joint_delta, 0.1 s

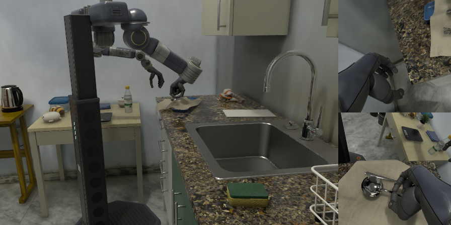R joints 13 58 -73 65 85 -88 -68, 436 -1 954, -8 -19 -98, -46 88 -13, 0, tips 17 37 106, 20 51 108, 7 45 65, -10 42 57, -21 42 52. L joints 79 74 -104 105 60 -50 19, 461 300 986, -7 2 -100, -97 25 7, 40, tips 15 -19 125, 21 -75 126, 4 -74 125, -12 -75 122, -27 -76 109. Torso joints 700. Base. Camera -464 -1365 1334, 51 82 -27, 85 -53 -1

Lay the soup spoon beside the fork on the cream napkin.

R445496498454515505460500t500503498i500497498m500500500r500500500l501500500 L500500500500499500501501t500500500i500500500m500500500r500500500l500500500 B500500500
